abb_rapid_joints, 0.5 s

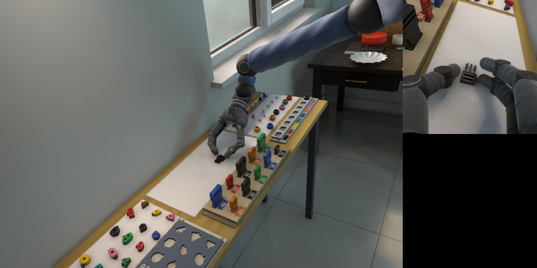R joints 56 47 -77 57 -59 41 88, 826 -362 38, 3 80 -60, 99 7 14, 30, tips 0 -27 177, 15 25 178, -15 25 178. Torso joints 868. Base. Camera 304 387 691, 53 -66 -53, -83 -54 -16
MoveAbsJ [55.6,46.7,-76.6,56.6,-59.3,40.6,88.3], vmax, fine, tool0;
g_MoveTo 29.6;
Set_thumb [0.0,-26.9,176.6];
Set_index [15.2,25.3,178.0];
Set_middle [-15.2,25.1,177.9];
Set_torso [868.3];
Set_base [0.0,0.0,0.0];

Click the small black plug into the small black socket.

MoveAbsJ [55.9,42.1,-82.5,43.7,-58.8,61.1,74.4], vmax, fine, tool0;
g_MoveTo 29.9;
Set_thumb [0.0,-26.2,176.8];
Set_index [15.2,25.7,177.9];
Set_middle [-15.2,25.2,177.6];
Set_base [-0.1,-0.1,0.0];
